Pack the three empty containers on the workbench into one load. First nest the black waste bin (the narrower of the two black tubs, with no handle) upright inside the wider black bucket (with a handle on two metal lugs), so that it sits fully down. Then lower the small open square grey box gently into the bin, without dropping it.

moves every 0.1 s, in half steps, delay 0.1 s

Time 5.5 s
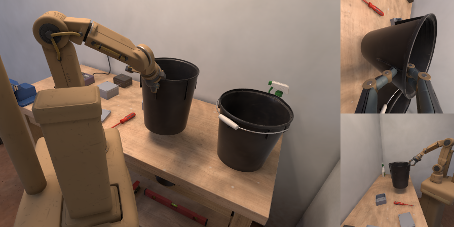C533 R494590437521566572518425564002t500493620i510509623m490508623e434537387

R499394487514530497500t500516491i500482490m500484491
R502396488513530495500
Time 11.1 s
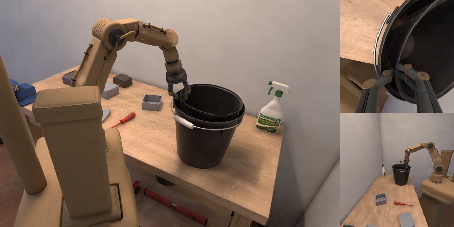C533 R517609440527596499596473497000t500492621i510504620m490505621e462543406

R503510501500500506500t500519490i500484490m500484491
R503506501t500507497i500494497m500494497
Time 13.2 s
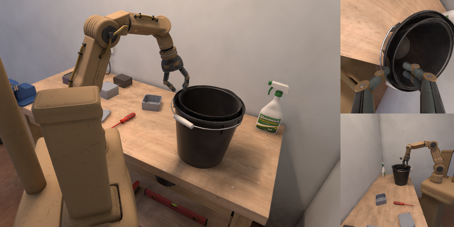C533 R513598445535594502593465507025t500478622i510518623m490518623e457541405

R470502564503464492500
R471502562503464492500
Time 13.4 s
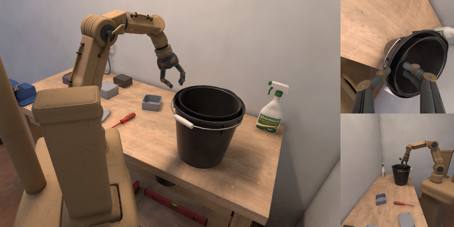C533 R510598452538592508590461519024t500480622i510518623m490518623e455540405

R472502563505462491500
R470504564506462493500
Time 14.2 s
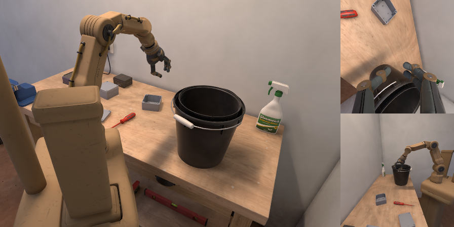C533 R497599479535586537562449559024t500480622i510518623m490518623e453542411

R472536568509462496500t500498500i500503500m500503500
R472552570509464496500t500497500i500504500
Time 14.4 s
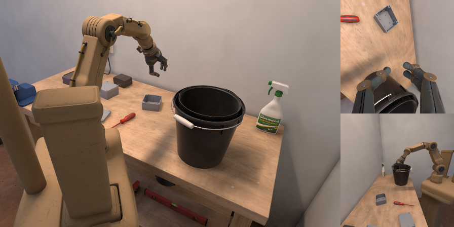C533 R493602486531584544553446566024t500480622i510518623m490518623e453543413

R474568569510464498500m500503500
R477580566509466501500
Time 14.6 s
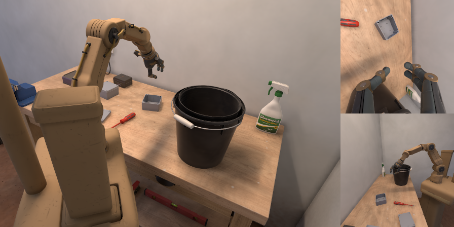C533 R490608494526583550543444571028t500478622i510521623m490520623e454545417

R479588560509472501500
R483594554508476499500
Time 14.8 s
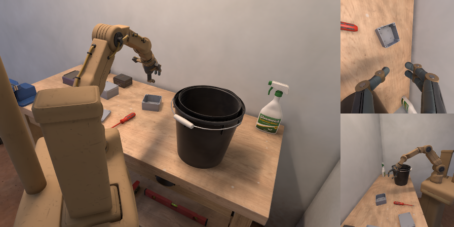C533 R487617501519581555534442574030t500477622i510522623m490521623e456550423

R486596549506478500500
R485598547506480500500
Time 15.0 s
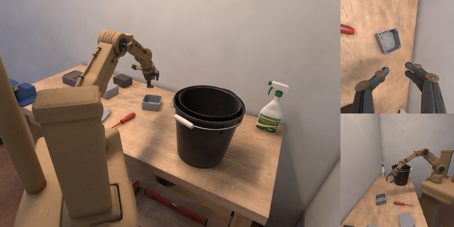C533 R485628507515580559528440575030t500477622i510522623m490522623e458555429

R486596545506482500500
R489586541504484500500
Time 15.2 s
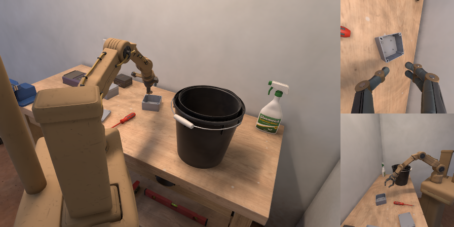C533 R483638511511578561522438575030t500477622i510522623m490522623e460563434

R491574536504486500500
R494554526504490500500
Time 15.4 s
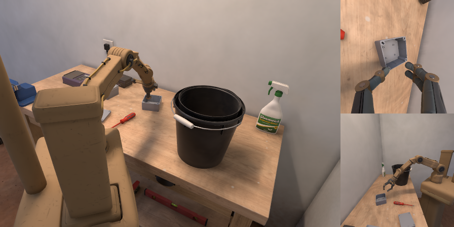C533 R482647516507578563518437576030t500477622i510522623m490522623e461571438

R496536517503494501500
R499520509503496501500
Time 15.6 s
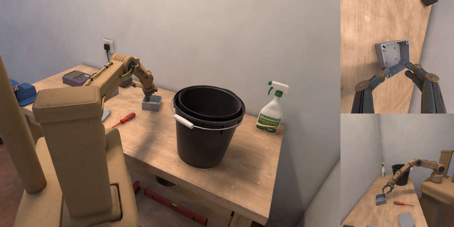C533 R481652518505577564515436576030t500477622i510522623m490522623e462578440

hold
hold
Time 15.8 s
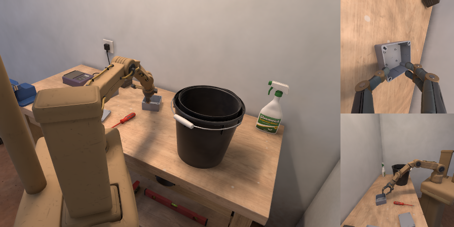C533 R481654519504576564514436575030t500477622i510522623m490522623e462581441

hold
hold
R500500500
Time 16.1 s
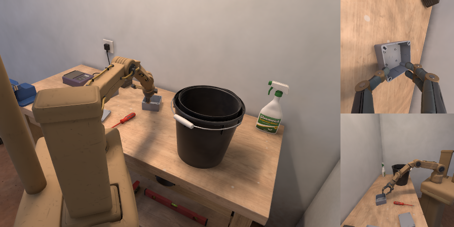C533 R481654519504576565515436575030t500477622i510522623m490522623e463581441

hold
hold
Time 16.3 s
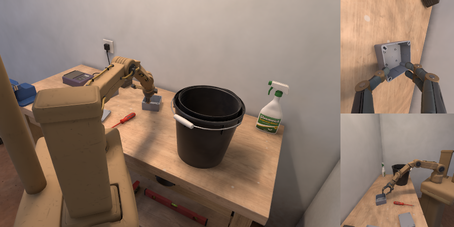C533 R481654519504576565515436575030t500477622i510522623m490522623e463581441

R498502490492500497500
R497502482486502493500
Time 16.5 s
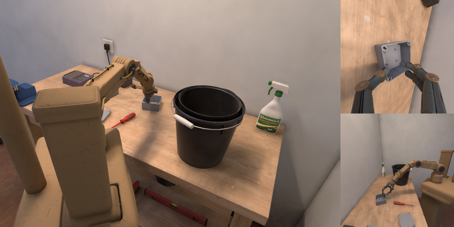C533 R481654518504577564514436576030t500477622i510522623m490522623e463581441

R497500482486502493500
R497500486489502494500
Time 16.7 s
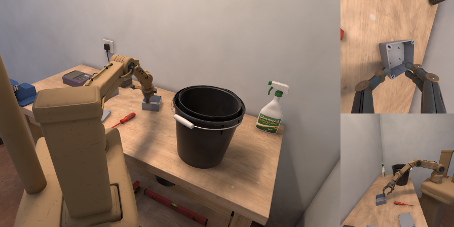C533 R481654516507580560513440579030t500477622i510522623m490522623e462579441

hold
R501500497
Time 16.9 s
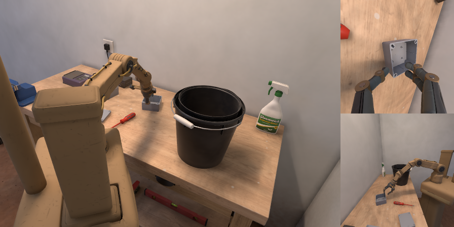C533 R480654515509582557512443581030t500477622i510522623m490522623e461578441

hold
R500500500
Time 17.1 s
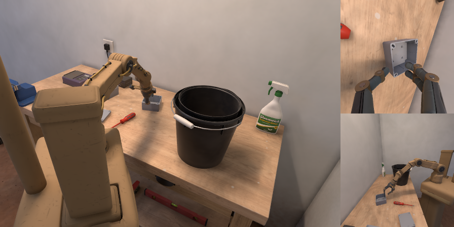C533 R480654515509582557512443581030t500477622i510522623m490522623e460578441

R501504502t500503500i500498500m500497500
R502520506t500505499
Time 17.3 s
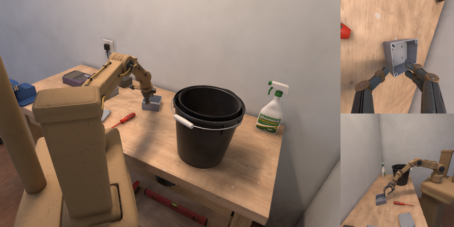C533 R480654515509582557512443581030t500477622i510522623m490522623e460578441

R504538509t500515495i500489497m500489497
R503548512t500503499i500499500m500498500
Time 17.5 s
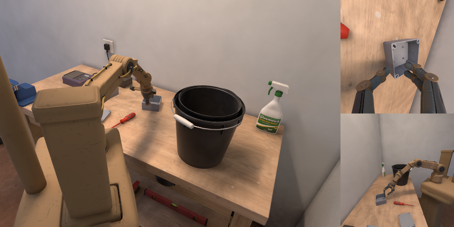C533 R481657515509582557512443581025t500481622i510520623m490519623e461580441

R501548513t500509497i500493498m500492498
R500540511t500497502i500501501m500501501
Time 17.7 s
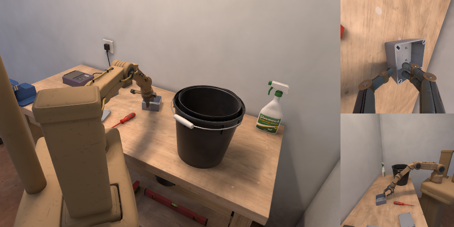C533 R481663516509582556512443581015t500486620i510516622m490515622e461585442

R501530508t500499502i500498501m500498501
R502516506
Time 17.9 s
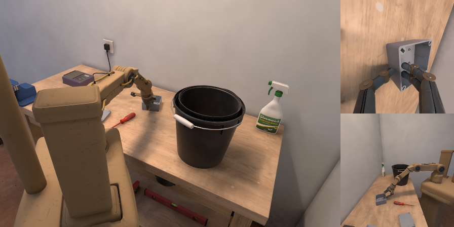C533 R481667517509582556512443581013t500487620i510515622m490514622e461590443

Rt500504499i500498500m500497499
Rt500517493i500488496m500487495
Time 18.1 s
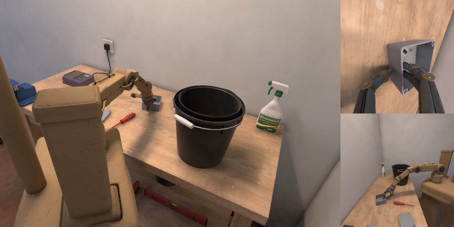C533 R481668518509582556512443581014t500485622i510515623m490514623e461593443

Rt500520490i500485494m500485493
Rt500522486i500481491m500482491
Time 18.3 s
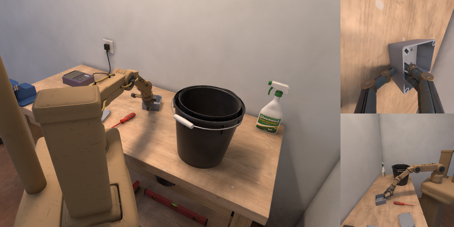C533 R481668518509582557512443581001t500494619i510510621m490509621e461593443

Rt500521485i500481490m500480489
Rt500521486i500481490m500479489
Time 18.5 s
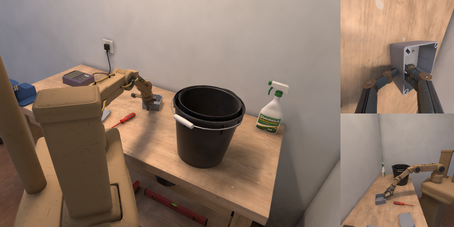C533 R481668518509582556512443581000t500496618i510508621m490508621e461593443

hold
hold
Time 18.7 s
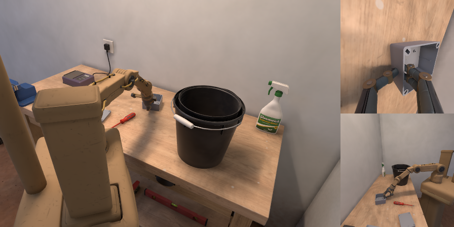C533 R481668518509582556512443581000t500496618i510508620m490507621e461593443

R500476494
R498448486
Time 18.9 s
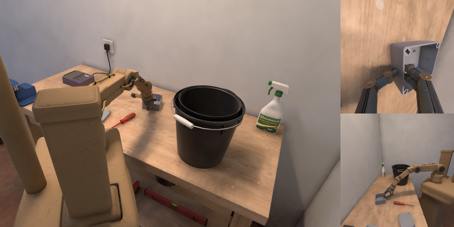C533 R481667518509582556512443581000t500496618i510508620m490507621e461593443

R502424478
R506406472500502500500
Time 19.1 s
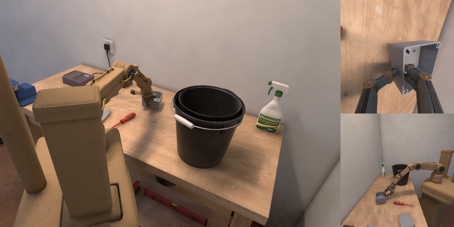C533 R481660516509582557512443581000t500496618i510508620m490507621e461586443

R507398469498506501500
R509396468498506501500
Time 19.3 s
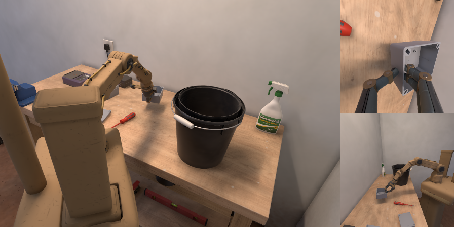C533 R482649513509582557514443581000t500496618i510508620m490507621e461576440

R511396469498506501500
R514396471498508501500
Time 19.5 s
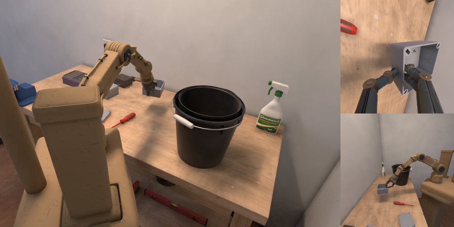C533 R483638509511582556516443581000t500496618i510508620m490507621e460566436

R513396469498508501500
R514398466498508501500
